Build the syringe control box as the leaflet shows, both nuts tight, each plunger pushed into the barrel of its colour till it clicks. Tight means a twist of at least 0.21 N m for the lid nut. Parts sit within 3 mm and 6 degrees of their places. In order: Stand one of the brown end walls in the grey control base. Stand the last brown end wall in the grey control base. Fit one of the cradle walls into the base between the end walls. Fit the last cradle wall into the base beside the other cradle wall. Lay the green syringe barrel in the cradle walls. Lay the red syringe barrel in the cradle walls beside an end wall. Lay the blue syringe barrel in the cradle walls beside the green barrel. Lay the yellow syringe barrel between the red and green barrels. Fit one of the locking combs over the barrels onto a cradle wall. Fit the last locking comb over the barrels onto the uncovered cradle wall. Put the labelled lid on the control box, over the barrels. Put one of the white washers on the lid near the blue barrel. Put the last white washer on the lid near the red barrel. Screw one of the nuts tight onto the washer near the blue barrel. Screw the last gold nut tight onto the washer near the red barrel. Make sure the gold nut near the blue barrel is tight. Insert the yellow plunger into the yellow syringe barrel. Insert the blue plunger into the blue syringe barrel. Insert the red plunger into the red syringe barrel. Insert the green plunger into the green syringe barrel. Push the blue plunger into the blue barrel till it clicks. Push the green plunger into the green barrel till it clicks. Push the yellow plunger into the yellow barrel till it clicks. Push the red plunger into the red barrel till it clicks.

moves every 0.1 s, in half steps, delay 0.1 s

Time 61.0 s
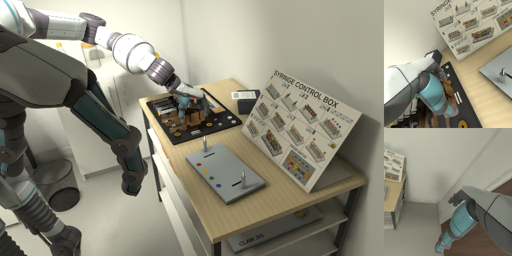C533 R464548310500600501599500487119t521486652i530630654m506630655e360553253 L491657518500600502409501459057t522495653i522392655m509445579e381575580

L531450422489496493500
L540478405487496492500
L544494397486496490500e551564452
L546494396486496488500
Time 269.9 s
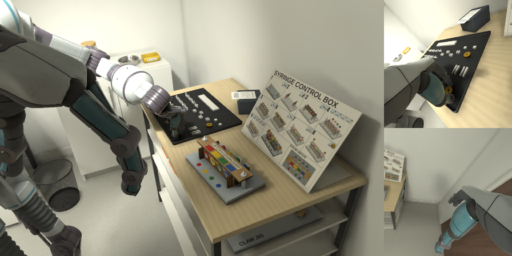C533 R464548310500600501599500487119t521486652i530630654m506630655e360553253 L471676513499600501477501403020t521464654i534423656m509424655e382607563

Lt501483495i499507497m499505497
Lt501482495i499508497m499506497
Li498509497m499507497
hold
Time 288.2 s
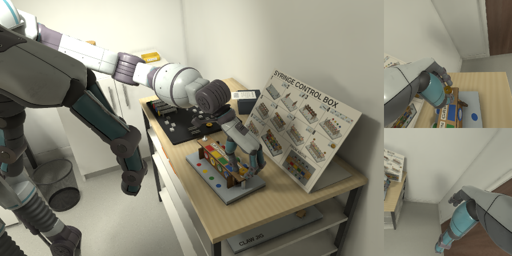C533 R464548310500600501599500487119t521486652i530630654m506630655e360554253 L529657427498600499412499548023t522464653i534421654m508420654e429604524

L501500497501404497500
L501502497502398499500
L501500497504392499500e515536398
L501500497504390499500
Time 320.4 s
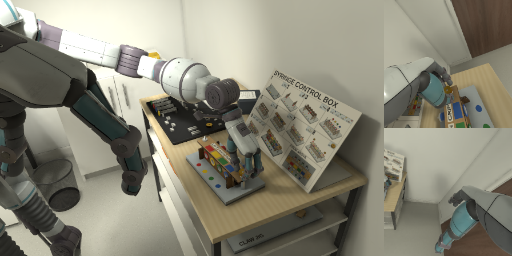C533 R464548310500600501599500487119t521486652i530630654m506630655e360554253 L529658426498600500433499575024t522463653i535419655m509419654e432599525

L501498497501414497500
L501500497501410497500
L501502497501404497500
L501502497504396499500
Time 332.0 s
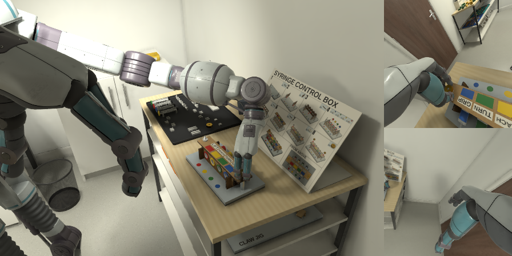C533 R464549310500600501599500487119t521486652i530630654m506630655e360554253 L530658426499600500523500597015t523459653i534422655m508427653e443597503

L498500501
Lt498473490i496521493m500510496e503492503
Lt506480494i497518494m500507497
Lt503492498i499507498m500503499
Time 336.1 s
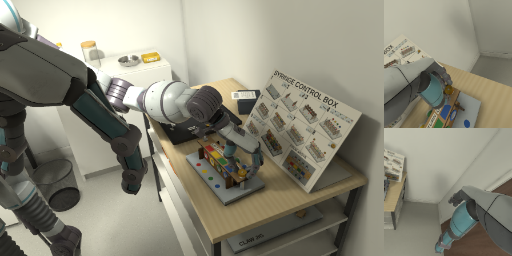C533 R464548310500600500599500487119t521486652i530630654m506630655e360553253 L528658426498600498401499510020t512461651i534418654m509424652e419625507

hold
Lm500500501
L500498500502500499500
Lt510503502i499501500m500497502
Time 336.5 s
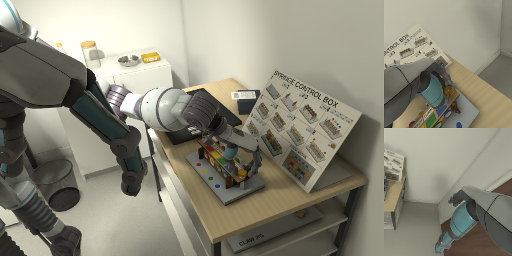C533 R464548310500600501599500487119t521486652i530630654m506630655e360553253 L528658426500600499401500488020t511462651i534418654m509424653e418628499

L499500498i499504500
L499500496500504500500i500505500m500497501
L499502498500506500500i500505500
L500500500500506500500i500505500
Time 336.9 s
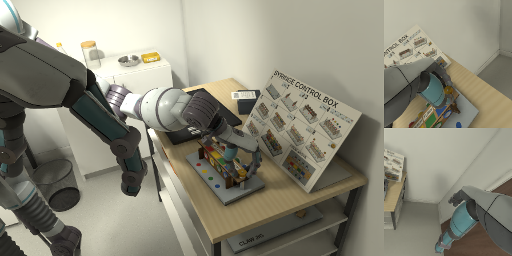C533 R464549310500600501599500487119t521486652i530630654m506630655e360553253 L528658425500600499401500490023t521465653i534422655m509421655e418628499

L501502502500508500500i500505500
L501502502500512500500t501492499i499504499m500504499
L500502500500528500500t502480495i498508497m500509497
L498502501500546500500t503471490i497513494m500514494
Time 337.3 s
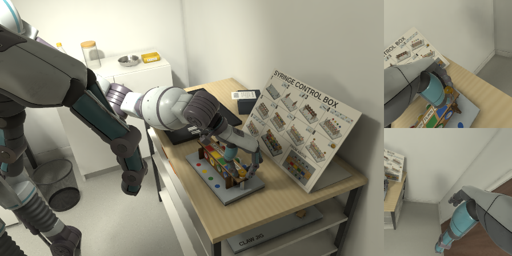C533 R464548310500600501599500487119t521486652i530630654m506630655e360553253 L528658426500600499400500498019t521463653i534425655m509422654e418628501

L499500503500540500500t503472489i498514494
Lt501472489i498516494m499513494
Lt499473490m499513495
Lt498473490i497517494
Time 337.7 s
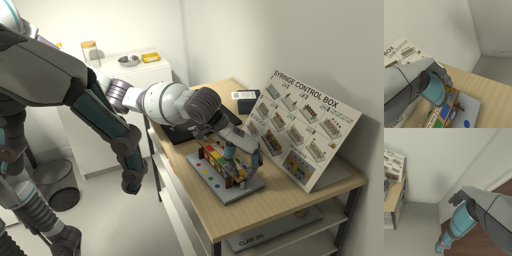C533 R464548310500600500599500487119t521486652i530630654m506630655e360553253 L528658426500600500402500519015t525460652i534424654m508424653e418625507

hold
hold
L500500500500526500500
L500500500500548500500
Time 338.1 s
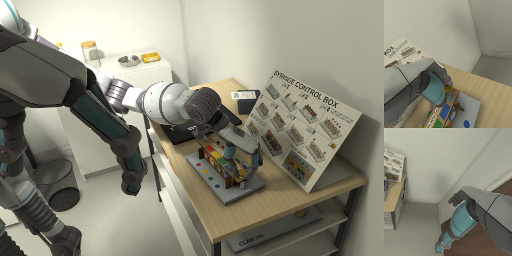C533 R464548310500600501599500487119t521486652i530630654m506630655e360553253 L528658426500600500402500520015t525460652i534424654m508425654e418625507

L500500500498538501500t496473490
L500500500498516501500
hold
Lt492472489m500510495
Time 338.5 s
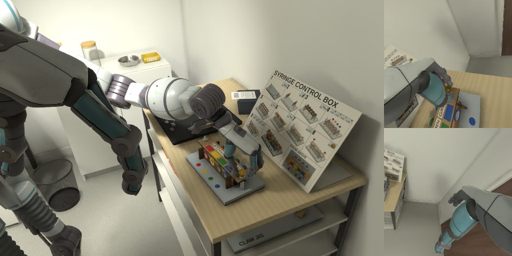C533 R464548310500600500599500487119t521486652i530630654m506630655e360553253 L528658426500600500408500540015t528460653i534424654m508426653e420622511

L499500498t496479493i498513496m500508497
Lt498493498i499504499m500503499
Lt500501500i500499500m501500500
Lm500499500
Lt499501500i500499500
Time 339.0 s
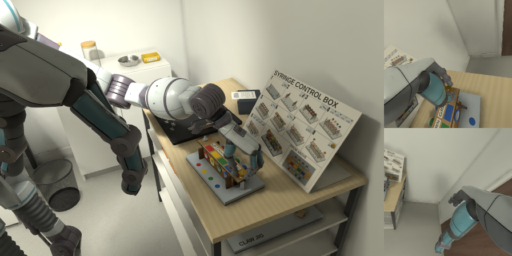C533 R464548310500600500599500487119t521486652i530630654m506630655e360553253 L529658426500600499408500540017t528461653i534423655m508425654e420622511

Lm500500499
Lt500502500i500497500m500498500
Lt498505500i500495500m500494500
Lt495506500m501493500
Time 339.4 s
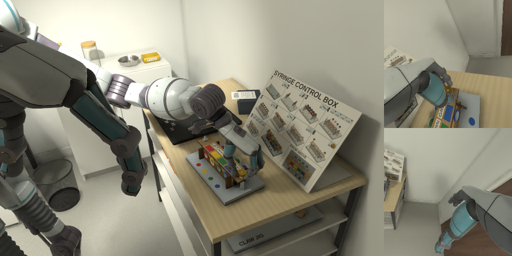C533 R464548310500600501599500487119t521486652i530630654m506630655e360553253 L528658426499600499409500541022t528464653i534420655m508422654e420622511

Lt495503500
Lm501498501
Lt498500501
hold
Lt499500500
hold
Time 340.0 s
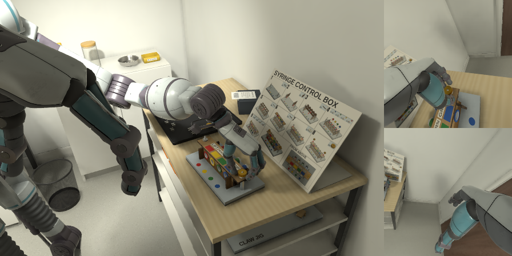C533 R464548310500600501599500487119t521486652i530630654m506630655e360553253 L528658426499600499409500541031t522468653i534417655m509416655e420622511

L500498500t499501500i500499500m500499500
L500488500t499503500i500497500m500497500
L500476500e509488508
L498460501
L497454509
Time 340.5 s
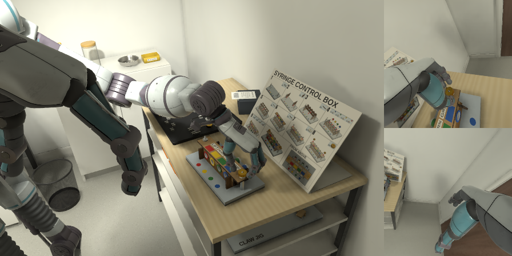C533 R464548310500600501599500487119t521486652i530630654m506630655e360553253 L528655426500600500409500541036t521470653i534414655m509414655e421621512

L492460540500496500500
L485478576500490500500
L479496602501488502500
L477502611501488502500
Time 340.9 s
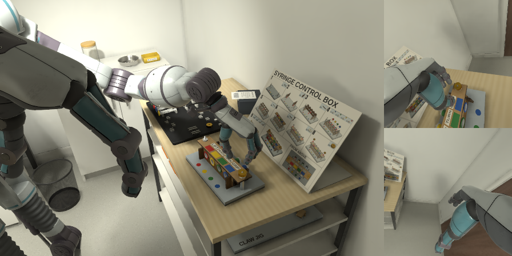C533 R464549310500600501599500487119t521486652i530630654m506630655e360553253 L526648436500600500407500536037t521471653i534414655m509413655e419619518

L476506613501488502500
L476510611501486502500
L476508611500486500500
L476508611500486500500
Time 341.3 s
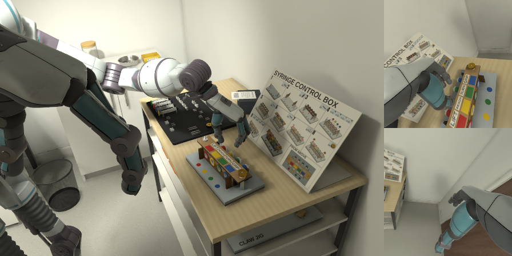C533 R464548310500600501599500487119t521486652i530630654m506630655e360553253 L521650460499600500404500527037t521471653i534414655m509413655e409618534

L476508613501486502500e448474572
L478508612501486502500
L478508612503486501500
L476510611503488501500
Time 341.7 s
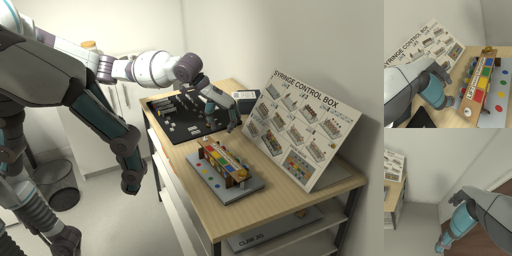C533 R464548310500600501599500487119t521486652i530630654m506630655e359553253 L516651484499600500402500518037t521471653i534414655m509413655e397613549

L476508611500488500500
L476508613500486500500
L476510611501486502500
L477508611501486502500
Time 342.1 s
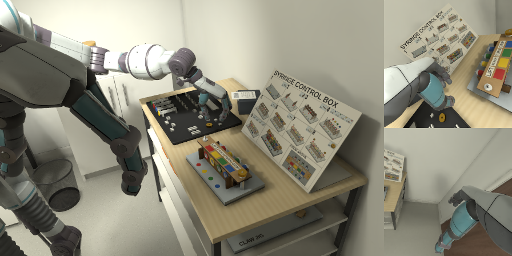C533 R464548310500600501599500487119t521486652i530630654m506630655e359553253 L511653508499600500400499508037t521471653i534414655m509413655e385606562

L477508609501486502500
L479514602502488499500
L485526576502492499500
L490538547500494500500
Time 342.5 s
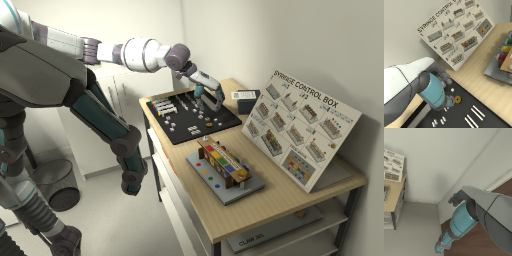C533 R464548310500600501599500487119t521486652i530630654m506630655e359553253 L506655530499600500400499499037t521471653i534414655m509413655e375598572

L497538522
L500526506
L500516500
L499508498
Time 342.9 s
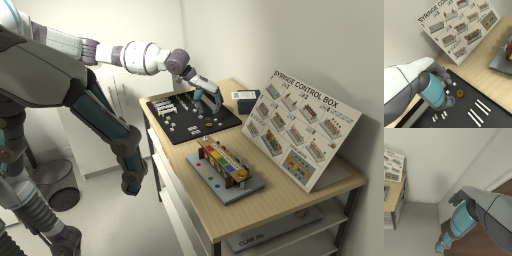C533 R464548310500600501599500487119t521486652i530630654m506630655e360553253 L506662534499600500400499497037t521471653i534414655m509413655e372599572

hold
L500500500
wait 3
L500512494
L500524487502500499500
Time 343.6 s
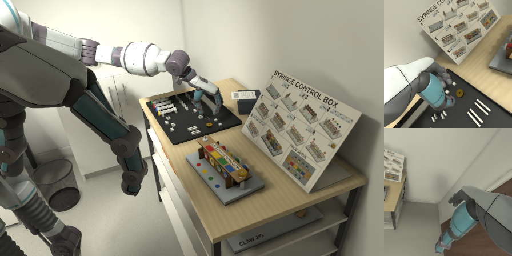C533 R464548310500600501599500487119t521486652i530630654m506630655e360553253 L506662534499600500400499497037t521471653i534414655m509413655e372599572

L500538481
L501544479
L501546485e502520487
L500540494
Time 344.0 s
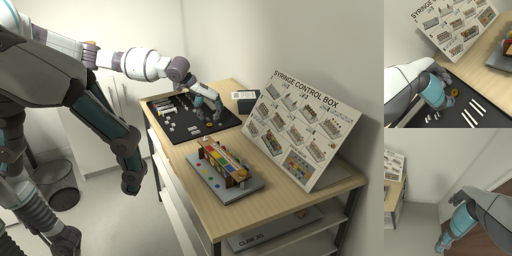C533 R464548310500600500599500487119t521486652i530630654m506630655e360553253 L506669530499600501400499497037t521471653i534414655m509413655e372604569

L500530500
L500520500
hold
L500504500
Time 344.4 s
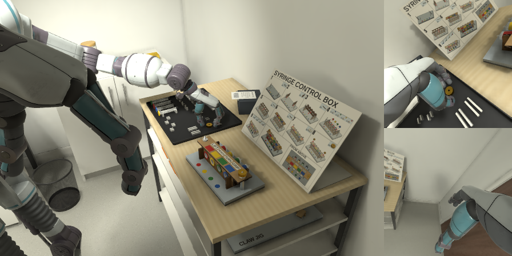C533 R464548310500600500599500487119t521486652i530630654m506630655e360554253 L506676530499600501400499497037t521471653i534414655m509413655e373607567

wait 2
Lt500497500i500502500m500502500
Lt500494500i500506500m500506500
Lt500494500
Lt500495500i500506500m500506500
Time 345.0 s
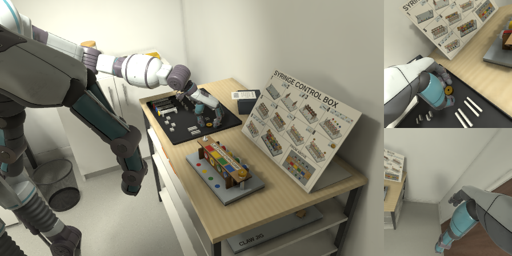C533 R464548310500600501599500487119t521486652i530630654m506630655e360554253 L506677530499600501400499497032t521468653i534416655m509416655e373607567

Lt500496500i500506500m500506500
Lt500496500i500506500m500506500
Lt500500499i500506500m500506500
Lt500496499i499502499m500502499
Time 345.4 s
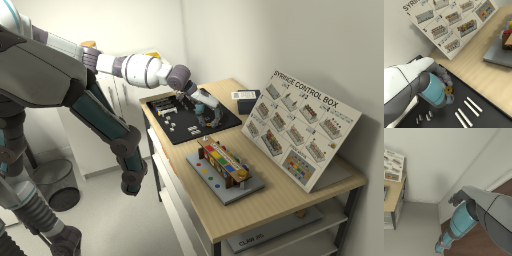C533 R464548310500600501599500487119t521486652i530630654m506630655e360554253 L506676530499600501400499497021t521464654i534423655m509423655e373607567

Lt501490497i499504498m500503498
Lt502483496i499505498m500504497
Lt502483496i499507498m500506497
hold
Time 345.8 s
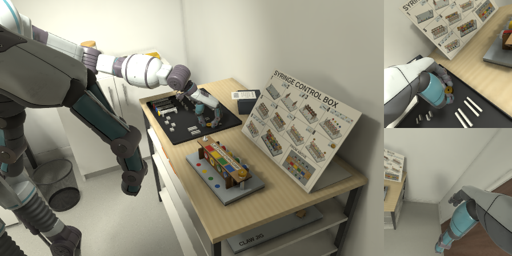C533 R464548310500600501599500487119t521486652i530630654m506630655e360554253 L506677530499600501400499497018t521463653i534424655m509424654e373607567

Li498509497
hold
hold
hold
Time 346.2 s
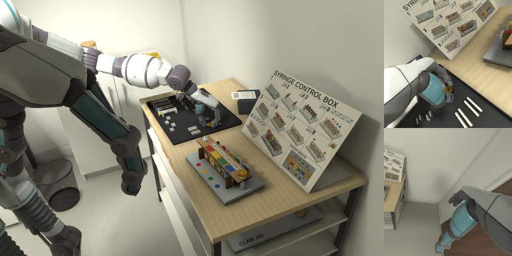C533 R464548310500600501599500487119t521486652i530630654m506630655e360554253 L506677530499600501400499497017t521461653i534424655m509424654e373607567

L500492500
L500484500
L500480500
L500480500
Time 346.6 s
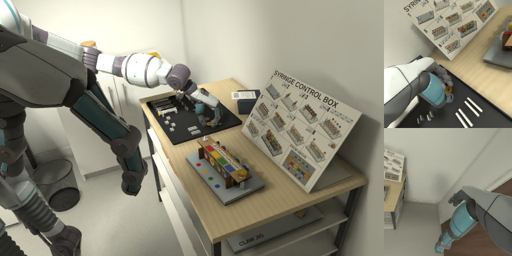C533 R464548310500600501599500487119t521486652i530630654m506630655e360554253 L506675530499600501400499497017t521461653i534424655m509424654e373606567

L500470500
L500454500
L499432498
L497416491
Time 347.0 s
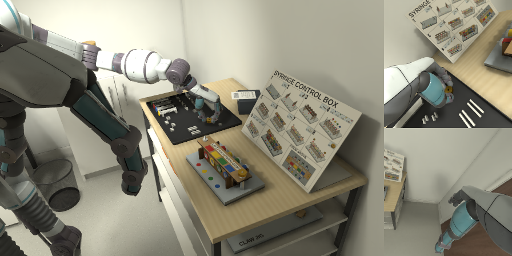C533 R464548310500600501599500487119t521486652i530630654m506630655e360554253 L506668530500600501400500497017t521461653i534424655m509424654e373603569

L494412468
L489424441500498500500
L485450415500494500500
L481470399500494500500
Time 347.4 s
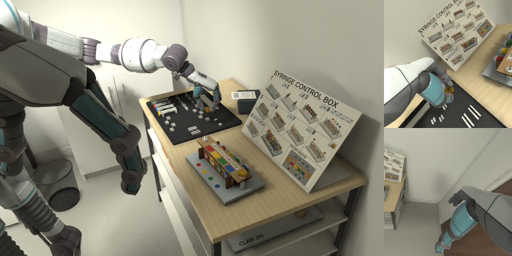C533 R464548310500600500599500487119t521486652i530630654m506630655e360553253 L505651523500600501400500496017t521461653i534424655m509424654e374599572

L479480391499494503500
L480482393499494503500
L481484397500494500500
L483486403500494500500
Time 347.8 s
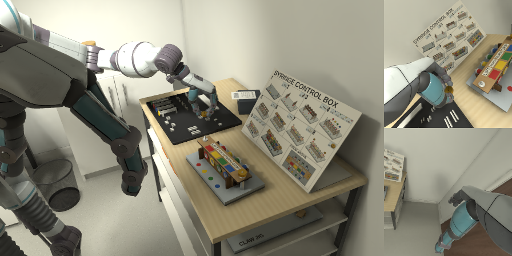C533 R464548310500600500599500487119t521486652i530630654m506630655e360554253 L500646501500600501400500492017t521461653i534424655m509424654e380607564

L487498422t504486496
L491512446499498503500
L495520472
L499518490
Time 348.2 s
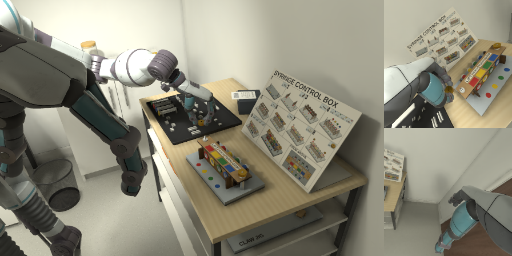C533 R464549310500600500599500487119t521486652i530630654m506630655e360554253 L497646485499600501401499488017t522462653i534424655m509424654e385615555

L500514500
hold
L500502500
hold
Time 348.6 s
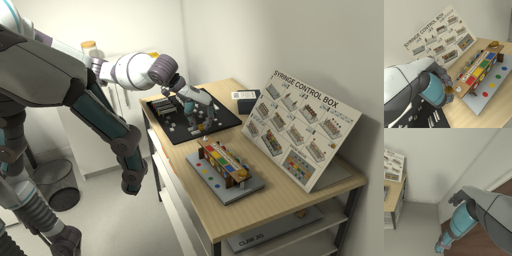C533 R464548310500600500599500487119t521486652i530630654m506630655e360554253 L497649484499600500401499488017t522461653i534424655m509424654e385616554

hold
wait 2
L503504495e506498498
L506510487
L511512484
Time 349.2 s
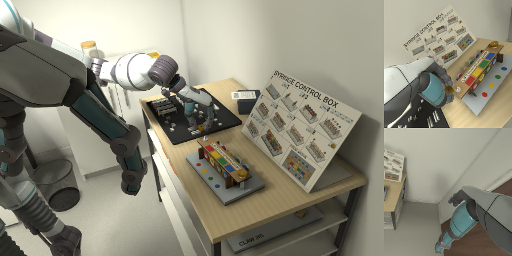C533 R464548310500600500599500487119t521486652i530630654m506630655e360554253 L498649483499600500401499488017t522461653i534424655m509424654e385616554

L513514481502498499500
L510514486
L507516489
L503510495
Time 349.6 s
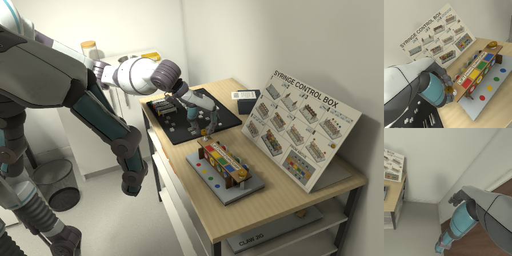C533 R464549310500600500599500487119t521486652i530630654m506630655e360553253 L500652479499600501401499487017t522461653i534424655m509424654e388619550

L501506497500502500500
L500504500500512500500
L501504502500524500500
L501504502500530500500
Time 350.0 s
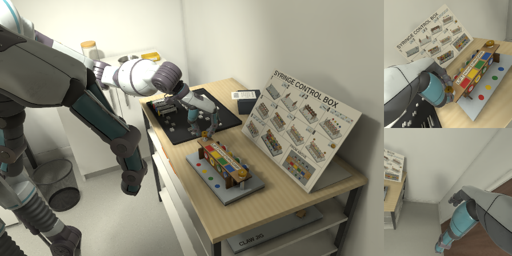C533 R464548310500600501599500487119t521486652i530630654m506630655e360553253 L500654479499600501400499493017t522461653i534424655m509424654e388619550

L501504502500532500500
L501502502498532501500
L501500502498534501500
L501500502498532501500
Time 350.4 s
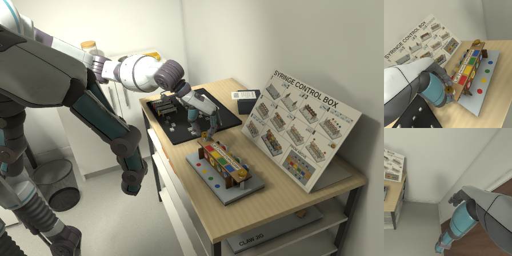C533 R464548310500600501599500487119t521486652i530630654m506630655e360554253 L500655479499600502401499516017t522461653i534424655m509424654e387614555

L501502502498528501500
L500502500500516500500
L500500500500506500500
L500500500t501488497m500504499
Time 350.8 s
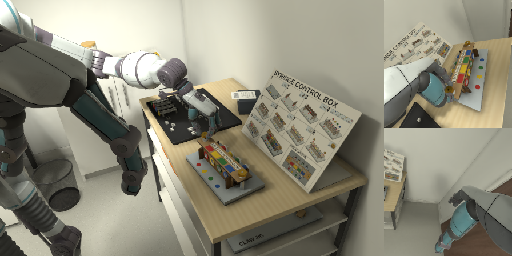C533 R464548310500600500599500487119t521486652i530630654m506630655e360553253 L500655479499600502405498532017t522461653i534423655m509424654e387610559

Lt501491498i498507498m500503500
Lm500503499
hold
Lt502490497
